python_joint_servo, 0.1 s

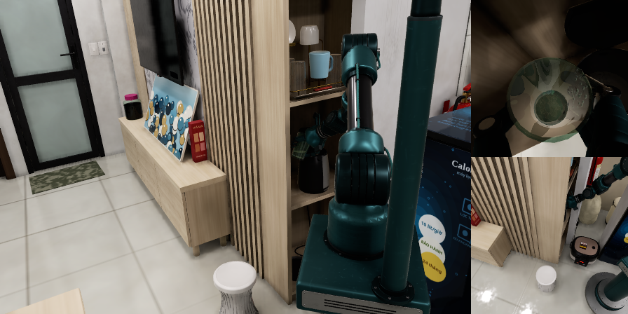R joints 86 52 103 -38 -11 74, 271 -667 792, 64 -45 -63, -75 -54 -38, 53, tips 0 -37 144, 35 23 146, 12 33 147, -12 35 147, -35 31 147. Camera 30 907 1435, 30 -87 -39, -95 -30 -7
arm.servo_j([1.497, 0.899, 1.805, -0.661, -0.184, 1.289])
arm.gripper.move(0.053)
arm.move_thumb(0.000, -0.037, 0.144)
arm.move_index(0.035, 0.023, 0.146)
arm.move_middle(0.012, 0.033, 0.147)
arm.move_ring(-0.012, 0.035, 0.147)
arm.move_little(-0.035, 0.031, 0.147)

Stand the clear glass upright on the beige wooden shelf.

arm.servo_j([1.490, 0.887, 1.863, -0.631, -0.234, 1.095])
arm.gripper.move(0.039)
arm.move_thumb(0.000, -0.012, 0.137)
arm.move_index(0.035, 0.015, 0.144)
arm.move_middle(0.012, 0.021, 0.145)
arm.move_ring(-0.012, 0.024, 0.145)
arm.move_little(-0.035, 0.019, 0.145)
